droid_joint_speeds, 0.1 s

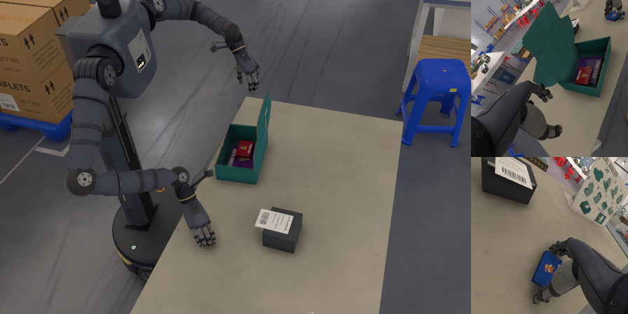R joints 5 58 -45 106 6 -70 100, 412 -395 15, 0 0 -100, 69 -72 0, 96, tips 15 -10 124, 21 103 125, 4 103 125, -12 104 121, -28 103 103. L joints 22 62 -36 124 58 -60 8, 442 219 201, 0 0 -100, -77 64 0, 59, tips 15 -10 125, 24 -84 126, 7 -84 125, -10 -40 66, -21 -39 60. Torso joints 820. Base. Camera 799 -1213 1264, -20 68 -71, 97 22 -7

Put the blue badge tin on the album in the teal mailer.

[0.00, 0.00, 0.00, 0.00, 0.00, 0.00, 0.00, 0.05, 0.000, 0.071, 0.010, 0.001, -0.051, 0.009, -0.001, -0.044, 0.001, -0.001, -0.050, 0.000, 0.000, -0.028, 0.015, 0.00, 0.00, 0.00, 0.00, 0.00, 0.00, 0.00, 0.38, 0.000, 0.000, 0.000, 0.000, 0.000, 0.000, 0.000, 0.000, 0.000, 0.000, 0.000, 0.000, 0.000, 0.000, 0.000, 0.000, 0.000, 0.000, 0.00]
